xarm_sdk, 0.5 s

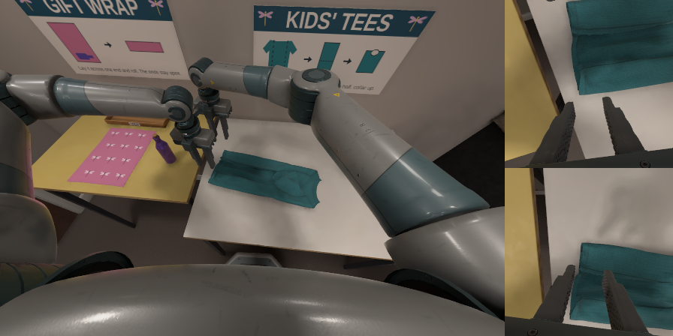R 644 169 144, -1 -5 -100, -20 -98 5, 41. L 490 202 144, -1 -5 -100, -20 -98 6, 42. Base. Head 3 56. Camera 128 6 671, 55 3 -83, 5 -100 0
right.set_servo_cartesian([644.2, 169.4, 143.9, 177.0, -0.1, -11.7])
right.set_gripper_position(274)
left.set_servo_cartesian([489.8, 201.7, 143.7, 176.8, 0.1, -11.6])
left.set_gripper_position(276)
base.move(0.0, 0.0, 0.0)
head.move(3.0, 56.0)

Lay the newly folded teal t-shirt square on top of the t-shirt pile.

right.set_servo_cartesian([645.0, 167.7, 106.0, 177.0, -0.1, -11.7])
left.set_servo_cartesian([489.9, 200.7, 105.7, 176.8, 0.1, -11.6])
base.move(-0.1, 0.3, 0.0)
